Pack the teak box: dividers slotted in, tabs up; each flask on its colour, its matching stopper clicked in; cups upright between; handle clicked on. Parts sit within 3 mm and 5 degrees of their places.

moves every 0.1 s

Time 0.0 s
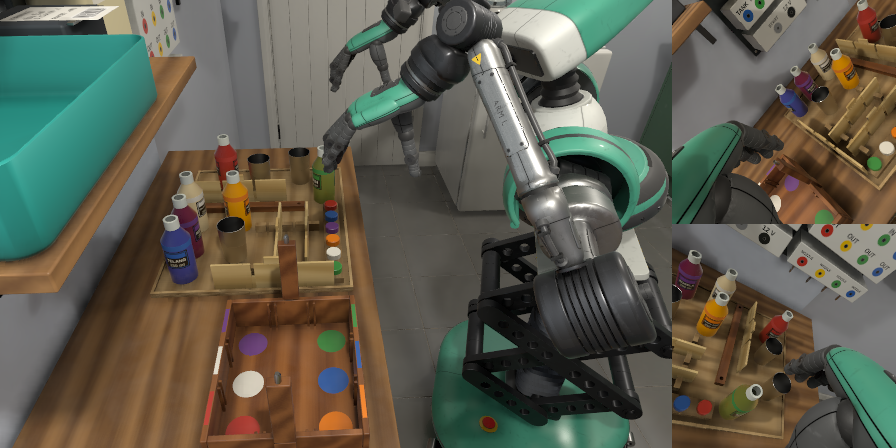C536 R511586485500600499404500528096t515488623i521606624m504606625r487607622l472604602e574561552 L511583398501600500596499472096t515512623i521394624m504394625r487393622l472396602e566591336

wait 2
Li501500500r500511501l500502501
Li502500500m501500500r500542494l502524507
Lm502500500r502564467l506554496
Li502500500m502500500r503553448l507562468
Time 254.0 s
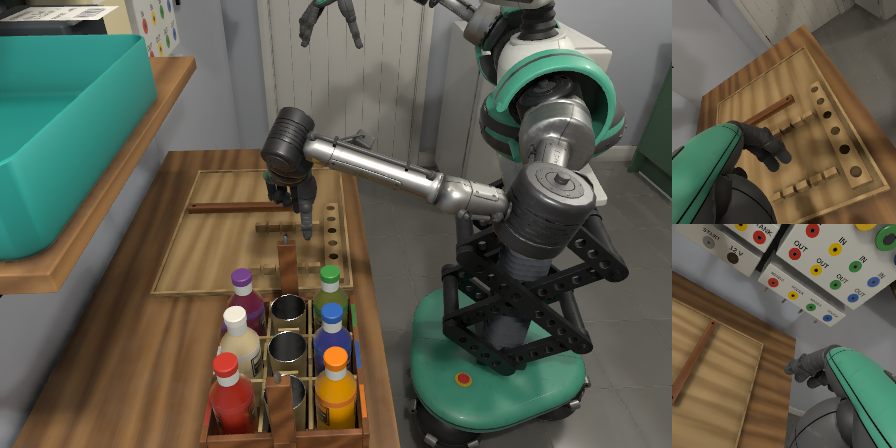C536 R495569509500600499401500516096t515488623i521606624m504606625r487607622l472604602e550550581 L483617413505600499515498401063t515492624i524414625m506414625r490460566l479461560e560585370

L475515546500511505500t500498500i500502500m500502500l500501500
L474515545500507503500t500496500i500502500l500501500
L474515545t500490499i499506500m500506499r500499498l500500498
L475516545501500501500t500497500i500504500m500505500r500499500l500499500
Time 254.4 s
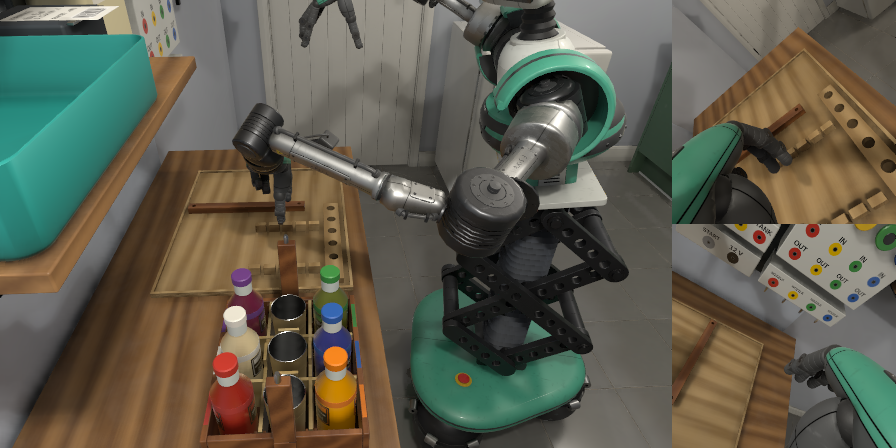C536 R495569509500600499401500516096t515488623i521606624m504606625r487607622l472604602e550550581 L471624432500600498504498400055t515487624i524418625m506417625r490460566l479461559e545592380

L476517546t500494500i500504500m500503500e471509529
L476518546t500500501m500501501e473507531
L476518545t500497500i500505500m500504500l500500501e474507534
L477519545e476507536
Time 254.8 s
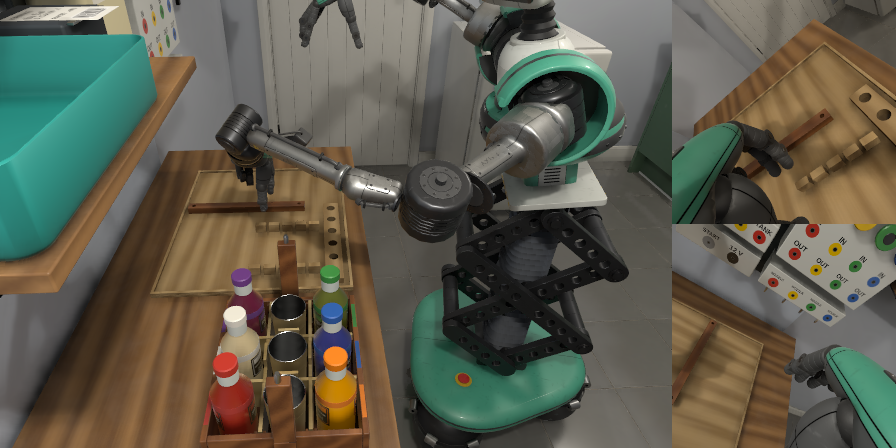C536 R495569509500600499401500516096t515488623i521606624m504606625r487607622l472604602e550550581 L462630450500600499504499400047t515483625i524422625m506421625r490459566l479460559e532596394

L478519546t500496500i500505500m500505500
L479519546t500496500i500504500m500505500
L480520544i500502500m500501500
L482519538t501489498i499506499m500505499r500500498l500500498
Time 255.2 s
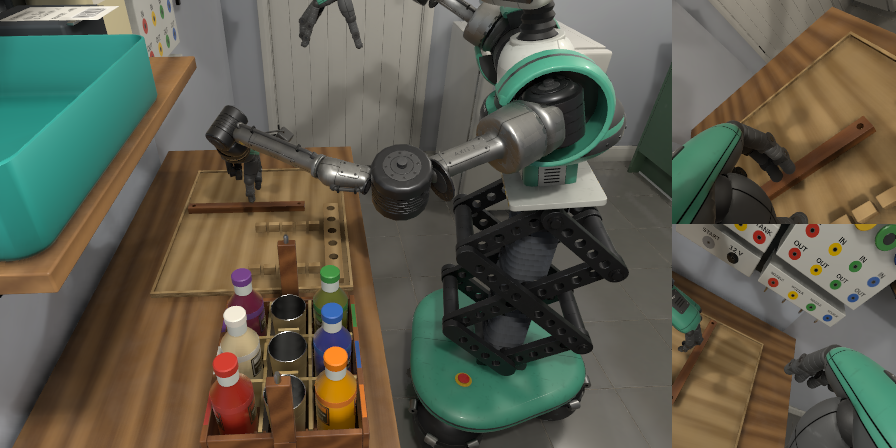C536 R495569509500600499401500516096t515488623i521606624m504606625r487607622l472604602e550550581 L451640472500600499504499400036t515478625i524428625m506427625r490459566l478461560e523598412

L485515532t500497500i500502500m500501500r500501500l501500500
L489512524t500501500i501500500
L493510517500500500500i501498501r500500501l500500501
L496506509
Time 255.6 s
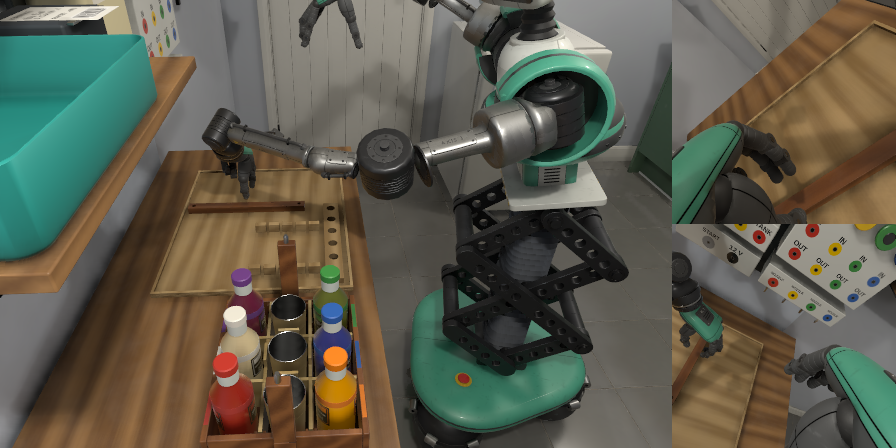C536 R495569509500600499401500516096t515488623i521606624m504606625r487607622l472604602e550550581 L445645483500600499504499400032t515476624i524429625m506428625r490460566l479461560e519598426

Lt500502500
hold
hold
hold
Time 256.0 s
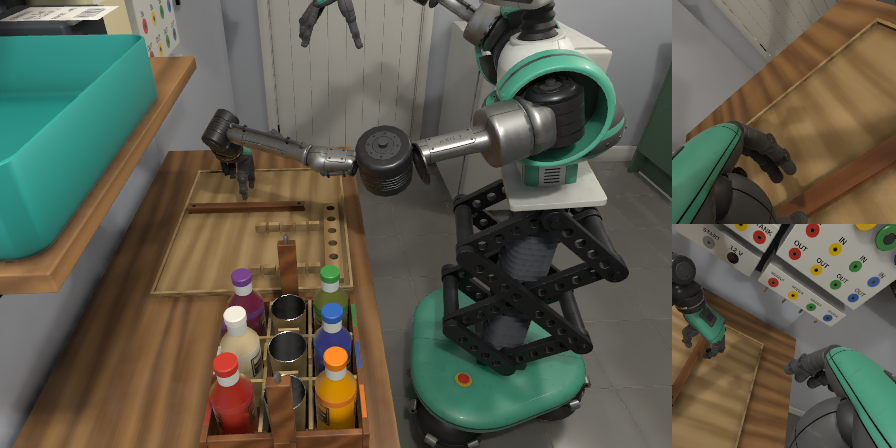C536 R495569509500600499401500516096t515488623i521606624m504606625r487607622l472604602e550550581 L445646484500600499504499400034t515478624i524429626m506428625r490460566l478461560e519598427

hold
L499507500t500496500i500504499m500504500
L499515500
L499520500t500499500i499503500m499500500
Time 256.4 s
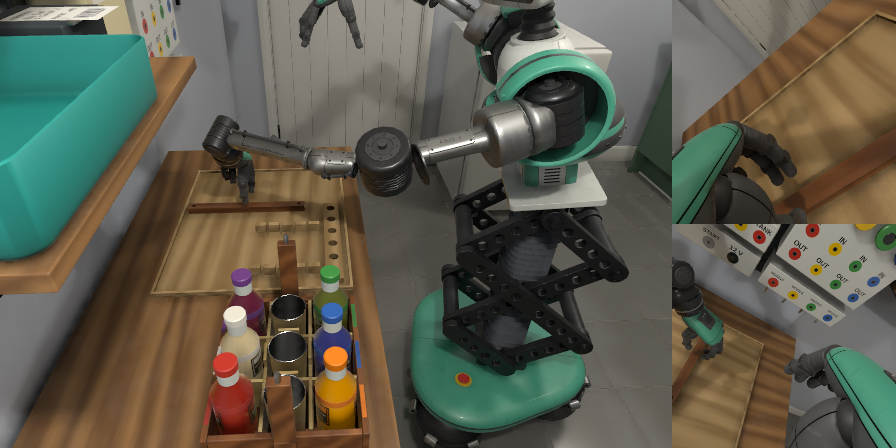C536 R495569509500600499401500516096t515488623i521606624m504606625r487607622l472604602e550550581 L444650484500600499504499400028t515475624i524432625m506432625r490460566l478461560e519599428

L499521500t500495499i499504499m500501499r500500499l501500499
L500518500t500496500i500504500m500504500r499500500l501500500
L500512500i500505500m500504500
L500506500t500498501m500503501r500500501
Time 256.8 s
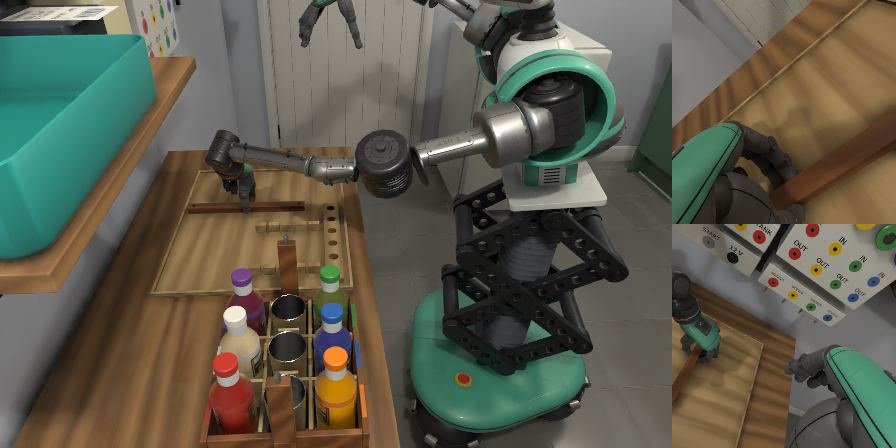C536 R495569509500600499401500516096t515488623i521606624m504606625r487607622l472604602e550550581 L444657484500600499504499400021t515471624i524436625m506434625r490460566l479461560e519601431

Lt500497500i500502500m500504500
Lt500501500i500499500m500504500
Lm500505500
Lt500497500i500502500m500501500
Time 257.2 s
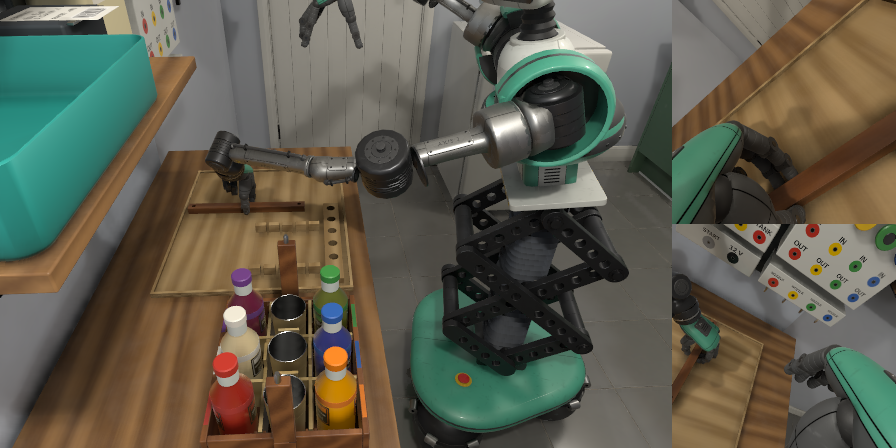C536 R495569509500600499401500516096t515488623i521606624m504606625r487607622l472604602e550550581 L444657484500600499504499400021t515473625i524436625m506438626r490460566l479461560e519601431

Lt500490498i499505499m500502499r500500498l500500499
Lt501485496i499507498m500503498r500500497l500500497
Lt501485496i499506498m500505498
L501498500i499507498m500506497r500500497
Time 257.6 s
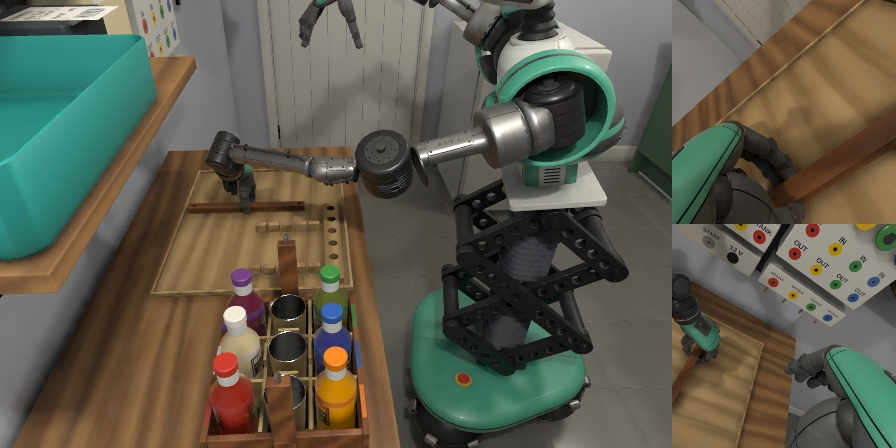C536 R495569509500600499401500516096t515488623i521606624m504606625r487607622l472604602e550550581 L444657484500600499504499400018t515469624i524437625m506437625r490460564l479461557e519601431

L501489498500498500500r500500497l501499498
L501477495500496500500l501499498e500493481
L503467488500493500500r500500497l501499498
L507463480500491500500r500500497l500500498
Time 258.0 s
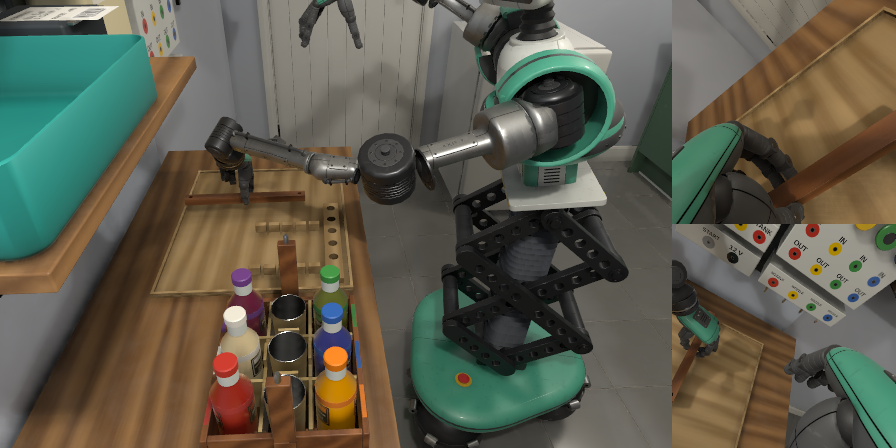C536 R495569509500600499401500516096t515488623i521606624m504606625r487607622l472604602e550550581 L445647480500600499511499401017t515470624i524437625m507437625r490460560l479460555e520599423

L510463469500488500500
L511466461500486500500r500499497l500500498
L511470455501484500500
L512473453500483499500
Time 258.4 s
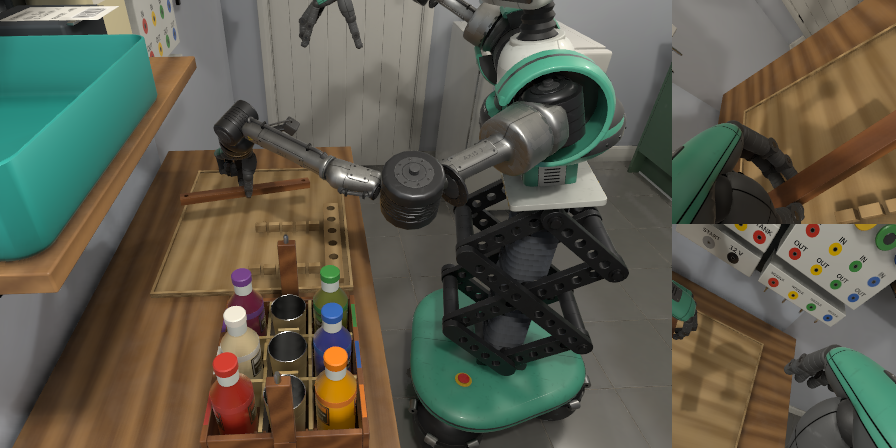C536 R495569509500600499401500516096t515488623i521606624m504606625r487607622l472604602e550550581 L450635466499600499530499405017t515470624i524437625m507437625r491459558l479460553e527597403

L511477452500483499500r499499499l500499498e524488458
L510479452500482499500
L509479452500482499500
L508480453500482499500m499506498r500499499
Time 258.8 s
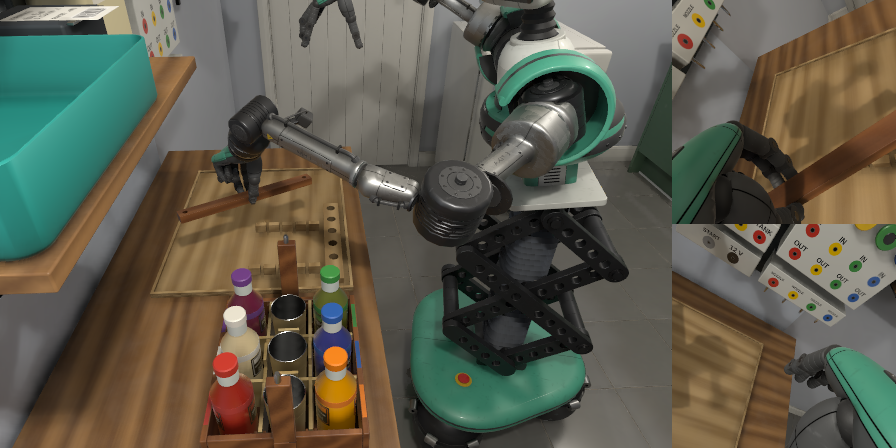C536 R495569509500600499401500516096t515488623i521606624m504606625r487607622l472604602e550550581 L455624442500600499557499418017t515470624i524437625m507437625r490458557l478459551e538592386

L506479454500482500500
L506478455500481500500
L508478455500481500500
L511480455500482499500
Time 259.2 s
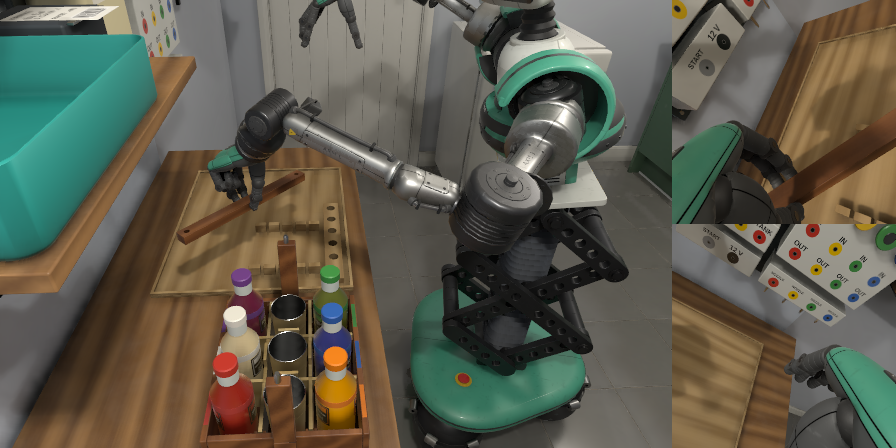C536 R495569509500600499401500516096t515488623i521606624m504606625r487607622l472604602e550550581 L459615423500600499578499437017t515470624i523437625m506437625r490458556l478459551e550587376

L513482455500482499500
L514483454499482499500
L514484453499482500500
L515484452500482500500
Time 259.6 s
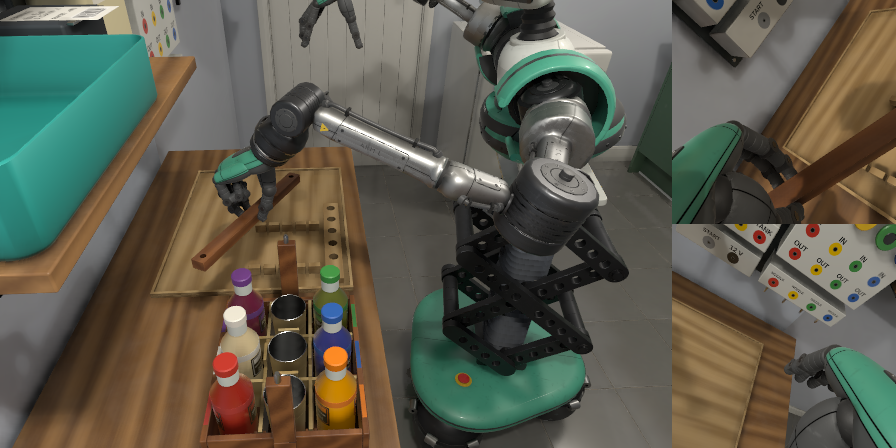C536 R495569509500600499401500516096t515488623i521606624m504606625r487607622l472604602e550550581 L465608403501600499592499461017t515470624i523437625m506437625r490458556l478459551e562582369

L516485451500482499500
L517485451500482499500
L517485450500483500500
L516485451500485500500
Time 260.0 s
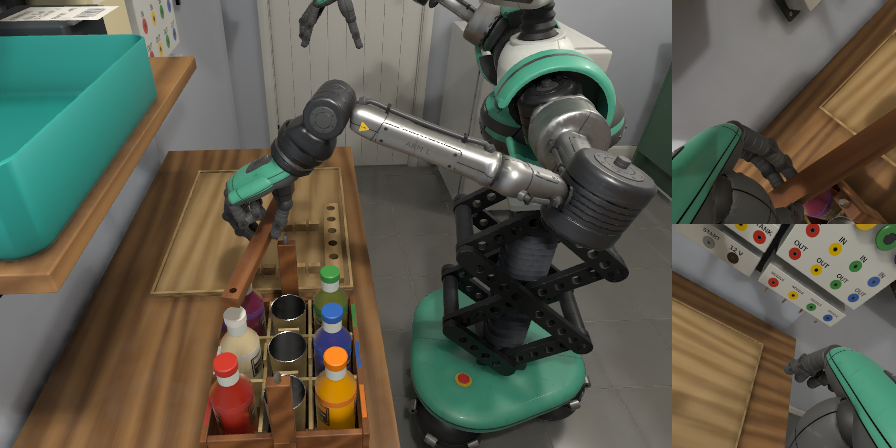C536 R495569509500600499401500516096t515488623i521606624m504606625r487607622l472604602e550550581 L472603384501600500599499483017t515470624i523437625m506437625r490458556l478459551e575577366

L515486454500486500500
L514488458499488500500e515498497
L512490465499491500500e511501498
L510493472500494500500e508499499
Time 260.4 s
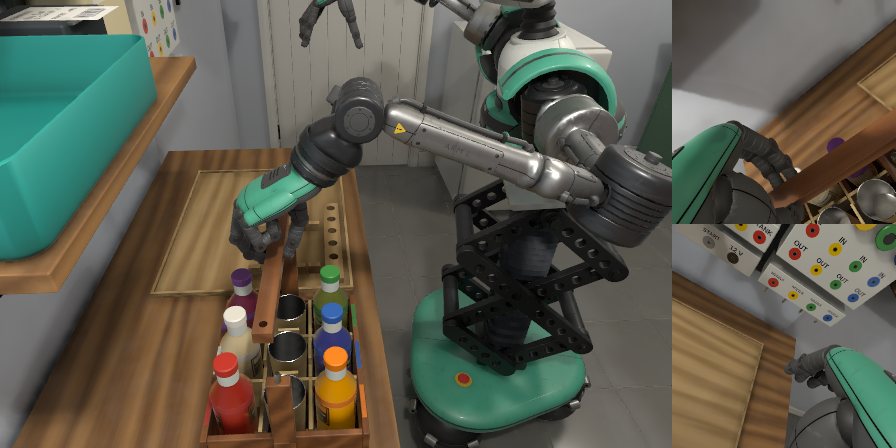C536 R495569509500600499401500516096t515488623i521606624m504606625r487607622l472604602e550550581 L478598366501600500600499501017t515470624i523437625m506437625r490458556l478459551e582575365

L507499482500496499500e506496500
L503503491e504498500
L500502497
hold
